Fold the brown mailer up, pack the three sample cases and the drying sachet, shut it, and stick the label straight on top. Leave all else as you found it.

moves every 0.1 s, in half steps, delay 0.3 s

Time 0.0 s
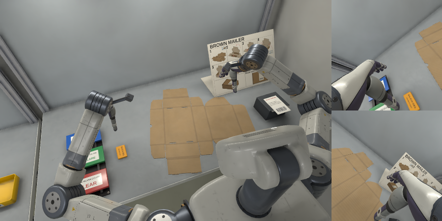C547 R568664440500600500467500594096t515488623i521606624m504606625r487607622l472604602e643659394 L438671397500600500533500406096t515512623i521394624m504394625r487393622l472396602e416668311

hold
R500494500 L500494500
R500482500e500482500 L500482500e500482500
R500464500e500464500 L500466500e500466500
R502452500e498456500 L500452500e500456502
R502450500e498454500 L502448500e501454504
R500452500e498454500 L500452500e500454502
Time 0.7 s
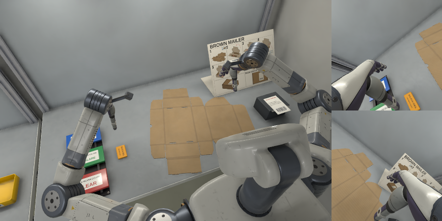C547 R568661440500600500467500594096t515488623i521606624m504606625r487607622l472604602e643658394 L438668397500600500533500406096t515512623i521394624m504394625r487393622l472396602e416666312

R498458500e500456500 L500458500e500456498
R498460500e502458500 L500462500e500458498
R500470500e503464497 L500470500e499462496
R502484500e503478497 L500484500e499478496
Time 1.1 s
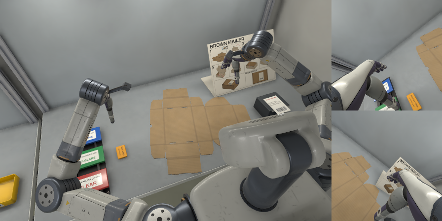C547 R568650440500600500467500594096t515488623i521606624m504606625r487607622l472604602e643648394 L438658397500600500533500406096t515512623i521394624m504394625r487393622l472396602e416657312

hold
hold
hold
hold
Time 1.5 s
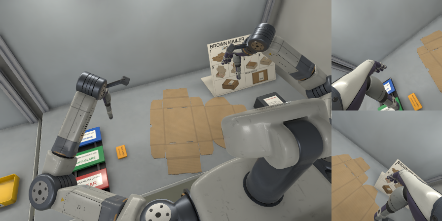C547 R568645440500600500467500594096t515488623i521606624m504606625r487607622l472604602e643640394 L438652397500600500533500406096t515512623i521394624m504394625r487393622l472396602e416649311

hold
B500493500
B500479500
B500465500
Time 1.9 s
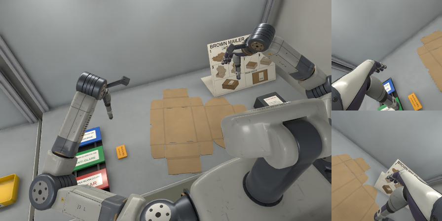C547 R568645440500600500467500594096t515488623i521606624m504606625r487607622l472604602e643640394 L438652397500600500533500406096t515512623i521394624m504394625r487393622l472396602e416649311

B500459500
B500465500
B500479500
hold
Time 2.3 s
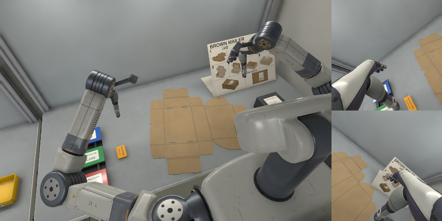C547 R578645443500600500467500594096t515488623i521606624m504606625r487607622l472604602e651640396 L448653401501600500533500406096t515512623i521394624m504394625r487393622l472396602e424649314

hold
hold
hold
hold
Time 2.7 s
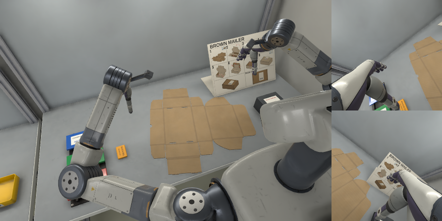C547 R586645446500600500467500594096t515488623i521606624m504606625r487607622l472604602e661640400 L456652404500600500533500406096t515512623i521394624m504394625r487393622l472396602e433649318

R502500501
hold
hold
hold
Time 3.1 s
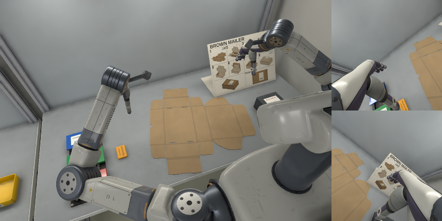C547 R586645446500600500467500594096t515488623i521606624m504606625r487607622l472604602e660640400 L456652403500600500533500406096t515512623i521394624m504394625r487393622l472396602e433649317

hold
Lm500501500
Li498500500m500515500r500508501l500501501
Li496500500m500547485r500538496l502520507
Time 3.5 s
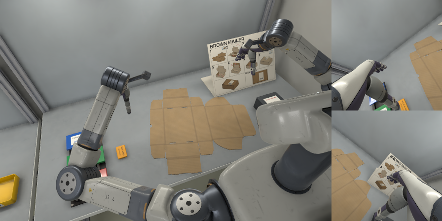C547 R585645446500600500467500594096t515488623i521606624m504606625r487607622l472604602e660640400 L455652403500600500533500406096t515512623i521394624m504394625r487393622l472396602e433649317

Li495500500m501555465r502563471l505552498
Lm502542453r502554450l507563471
Li498500500m502518464r502527451l505542452
Lr501505473l502513461
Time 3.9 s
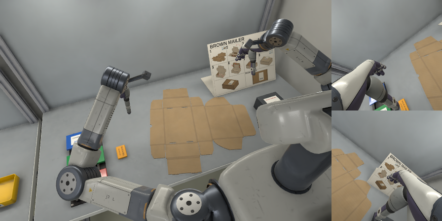C547 R585645446500600500467500594096t515488623i521606624m504606625r487607622l472604602e660640400 L455652403500600500533500406086t515512623i518395624m504427619r487419621l473408607e433649317

Ll500500485
Lr501500498l501500498
Rm500499500 Lr500500498l501500498
Ri498500500m500485500r500492501l500499501 Ll501500498
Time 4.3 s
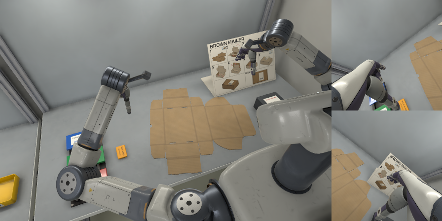C547 R585645446500600500467500594096t515488623i521606624m504606625r487607622l472604602e660640400 L455652403500600500533500406072t515512623i516395624m506456575r490460568l478461563e433649317

Ri496500500m500453485r500462496l502480507
Ri495500500m501445465r502437471l505448498 Ll500500499
Rm502458453r502446450l507437471
Ri498500500m502482464r502473451l505458452
Rr501495473l502486464
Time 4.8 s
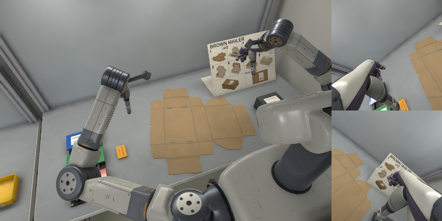C547 R585645446500600500467500594086t515488623i518605624m504573619r487581621l473592607e660640400 L455652403500600500533500406072t515512623i515394624m506457575r490460566l479462561e433649317

Rl500500482
Rr500501497l500501496
Rr500500498l500501497
R495504497499498502500r500500499l501500498
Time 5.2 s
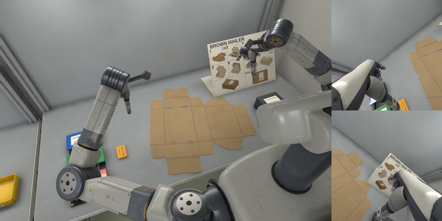C547 R585645446500600500467500594072t515488623i516605624m506544575r490540568l478538564e660640400 L455652403500600500533500406072t515512623i515394624m506457575r490460566l479462560e433649317

R490512492495496503500l501500498
R484520485491492506500
R476528479486490510500
R470534470483488514500
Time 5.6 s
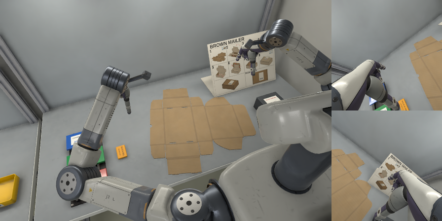C547 R585646446499600499466501594072t515488623i516605624m506543575r490540566l479539560e660641400 L455652403500600500533500406072t515512623i515394624m506457575r490460566l479462560e433649317

R464540461479484517500e507520494
R460540454474482521500e512522491
R458542446469482524500e506526492
R454540437465484527500e510534489
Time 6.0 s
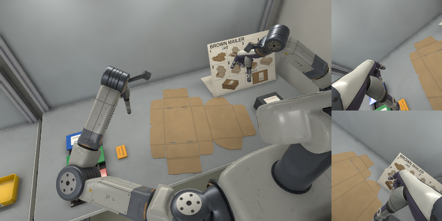C547 R579652440491599488458507591072t515488623i516605624m506543575r490540566l479539559e661644399 L455652403500600500533500406072t515512623i515394624m506457575r490460566l479462560e433649317

R454536429460484530500e511538487
R454528420455484535500e511536485
R455518416449488537500e514538482
R462506417445492538500e514540480
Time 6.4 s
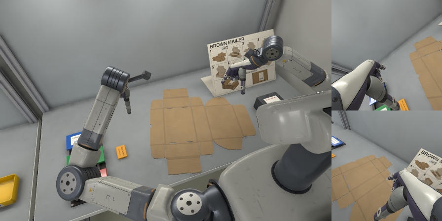C547 R568661426477590463444519581072t515488623i516605624m506543575r490540566l479539559e662650397 L455652403500600500533500406072t515512623i515394624m506457575r490460566l479462560e433649317

R464494418440494541500e517542475
R470482427434500542500e518544471
R476470440428504542500e518542471
R481456455421510541500e517540469
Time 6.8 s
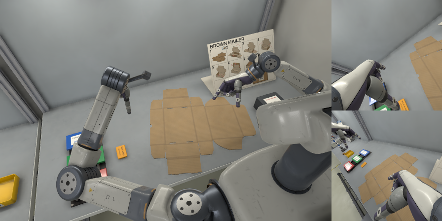C547 R558662407459560431431530566072t515488623i516605624m506543575r490540566l479539559e665658394 L455652403500600500533500406072t515512623i515394624m506457575r490460566l479462560e433649317

R487444478417516538500e517538467
R493436504410522536500e516538465
R497432531403526533500e515532468
R506434560392528532500e513530470
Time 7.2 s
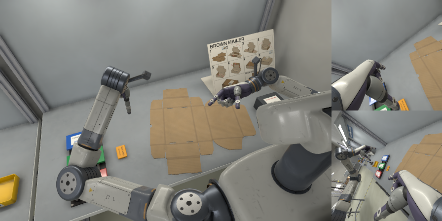C547 R553652394445500416423539551072t515488623i515605624m506543575r490540566l479539559e669667388 L455652403500600500533500406072t515512623i515394624m506457575r490460566l479462560e433649317

R514444587385528527500e510528473
R522460604381526526500e506528474
R531482614375524526500
R537510614371520526500
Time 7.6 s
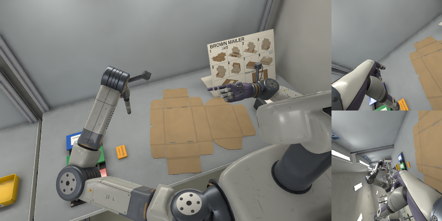C547 R553636405440434455420551532072t515488623i515605624m506543575r490540566l479539559e672674381 L455653403500600500533500406072t515512623i515394624m506457575r490460566l479462560e433649317

R539536606369516527500
R537560588369512529500
R534580564371510528500
R529596536375508526500e499522480
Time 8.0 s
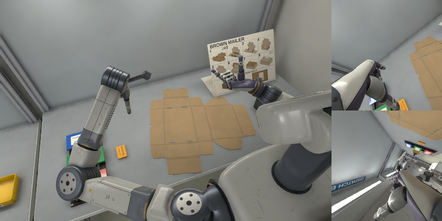C547 R561633433455420539412548496072t515488623i515605624m506543575r490540566l479539559e673679375 L455652403500600500533500406072t515512623i515394624m506457575r490460566l479462560e433649317

R523602511382506522500e499522480
R517604486388504520500e500520482
R514600464393504517500e500516482
R509592444396504514500e500516484
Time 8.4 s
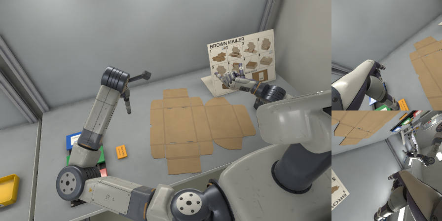C547 R568654446470480593405511472072t515488623i515605624m506543575r490540566l479539559e674683371 L455652403500600500533500406072t515512623i515394624m506457575r490460566l479462560e433649317

R509578432405504508500e499512486
R509568424413502504500e501512485
R510556420420502502500e501510485
R512544419428500501500e501510485
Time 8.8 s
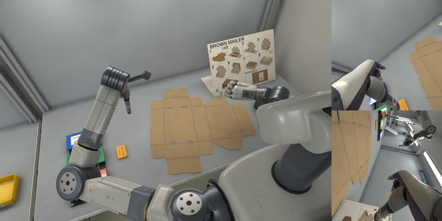C547 R571678437471550582405478480072t515488623i515605624m506543575r490540566l479539559e674687367 L455652403500600500533500406072t515512623i515394624m506457575r490460566l479462560e433649317

R513532423438498498500e501508487
R512524429446498496500e500506492
R512518438452498495500e501504494
R510510448462498495500e499504494
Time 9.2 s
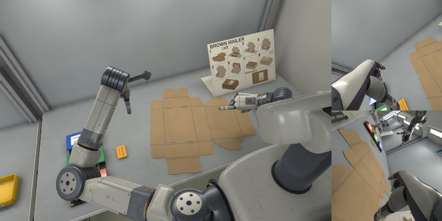C547 R573690418470586542405469496072t515488623i515605624m506543575r490540566l479539559e674690363 L455652403500600500533500406072t515512623i515394624m506457575r490460566l479462560e433649317

R510508456470498495500e499504494
R509506467476500495500e501502496
R505502478485500497500e500502500
R504500489
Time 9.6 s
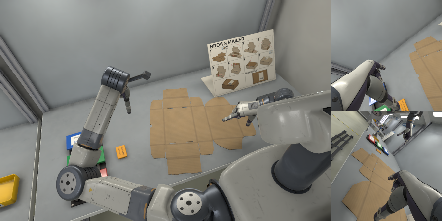C547 R576694404472595511404472505072t515488623i515605624m506543575r490540566l479539559e674691361 L455652403500600500533500406072t515512623i515394624m506457575r490460566l479462560e433649317

hold
R500500500
hold
hold
